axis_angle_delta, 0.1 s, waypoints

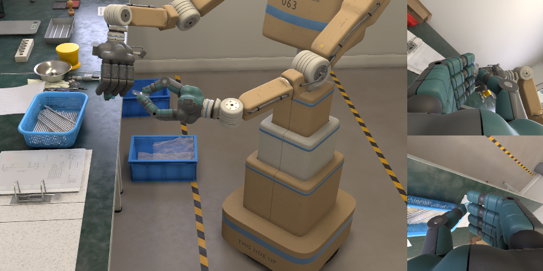R 709 -367 959, 40 22 -89, 29 89 35, 0, tips 0 -32 184, 43 -6 169, 14 -6 169, -14 -6 169, -43 -6 169. L 737 -153 1039, 45 -89 8, -56 -22 80, 2, tips 0 16 180, 43 -11 183, 14 -11 183, -14 -11 183, -43 -11 183. Camera 1769 927 1905, -64 -53 -56, -65 76 2

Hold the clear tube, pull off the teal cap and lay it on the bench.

right position: -4.8 -5.6 -5.7; rotation: -0.76 0.10 0.64 27.8; thumb: 0.0 2.4 -0.7; index: 0.0 -0.4 -0.3; middle: 0.0 -0.7 -0.4; ring: 0.0 -0.4 -0.3; little: 0.0 -0.4 -0.3
left position: 0.1 0.0 0.0; rotation: 0.60 0.75 0.28 0.2; gripper: 0.0; thumb: 0.0 -1.1 -0.4; index: 0.0 0.5 -0.2; middle: 0.0 0.7 -0.3; ring: 0.0 0.5 -0.2; little: 0.0 0.5 -0.2
